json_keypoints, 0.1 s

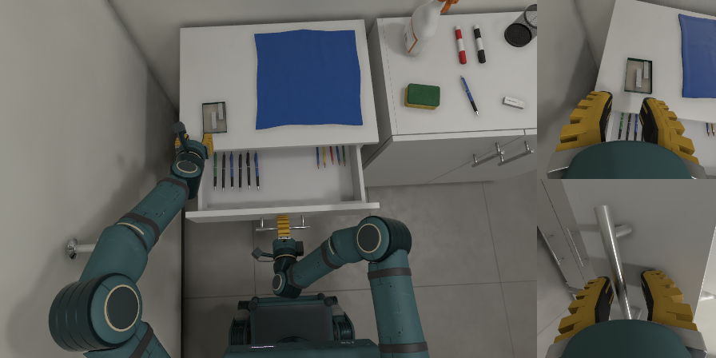R 498 19 43, 91 0 -42, 42 0 91, 37. L 709 245 264, 71 1 -70, 0 -100 -1, 37. Camera 393 62 1167, 22 0 -98, -5 -100 -1
{"right": {"points": [389.4, 19.5, 93.7, 486.1, 19.5, 17.0, 510.4, 19.4, 69.1]}, "left": {"points": [624.3, 244.0, 348.8, 709.5, 215.9, 264.0, 709.4, 273.4, 264.4]}}

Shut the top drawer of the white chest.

{"right": {"points": [442.9, 20.1, 94.8, 539.7, 20.0, 18.5, 563.4, 19.9, 69.2]}, "left": {"points": [613.3, 245.4, 351.2, 697.9, 217.8, 266.1, 697.9, 273.7, 266.3]}}
